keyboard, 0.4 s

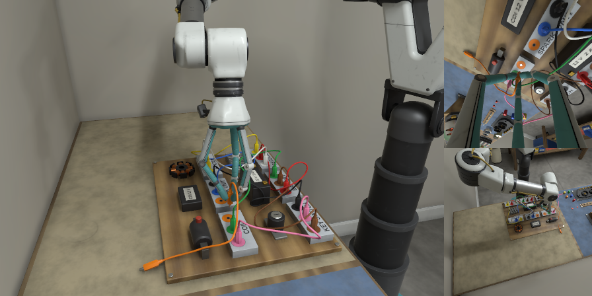R 17 394 578, 2 97 -25, 97 4 22, 6, tips 0 -9 198, 8 5 199, -8 5 199. Base. Camera 474, 0 44 90, 100 0 0

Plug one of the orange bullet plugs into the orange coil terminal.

> a1 f4 w1 l1 z9
